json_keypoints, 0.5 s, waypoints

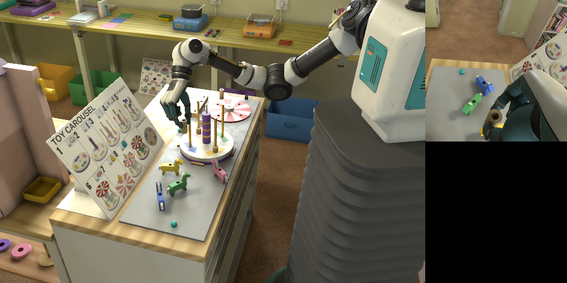R 503 -259 1010, -24 28 -93, 75 66 0, 7, tips 15 31 124, 15 62 125, 7 44 70, -9 41 62, -21 39 56. Base. Camera 539 750 1652, -10 -81 -58, -99 13 0
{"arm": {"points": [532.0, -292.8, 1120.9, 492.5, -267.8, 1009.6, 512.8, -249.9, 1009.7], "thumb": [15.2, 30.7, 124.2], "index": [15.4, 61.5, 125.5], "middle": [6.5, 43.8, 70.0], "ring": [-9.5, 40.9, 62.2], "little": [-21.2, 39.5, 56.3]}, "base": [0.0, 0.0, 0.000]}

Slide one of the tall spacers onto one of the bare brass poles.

{"arm": {"points": [511.5, -385.0, 1144.9, 473.7, -360.5, 1033.2, 487.8, -346.3, 1033.3], "thumb": [15.8, 34.5, 123.6], "index": [16.3, 58.3, 124.7], "middle": [6.4, 43.6, 70.4], "ring": [-9.6, 41.1, 62.2], "little": [-21.0, 39.5, 56.1]}, "base": [0.2, 0.1, 0.000]}
